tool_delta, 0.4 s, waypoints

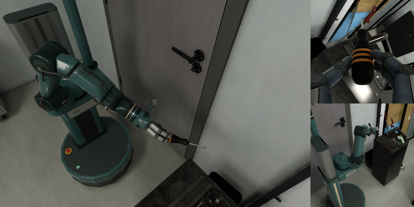R 41 609 358, 82 41 -40, -4 -65 -76, 23, tips 0 -19 122, 10 18 123, -10 19 123. Camera 1594, 0 77 64, 100 0 0

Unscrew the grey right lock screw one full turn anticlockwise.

R597440482523547510485t500523489i500482492m500479492
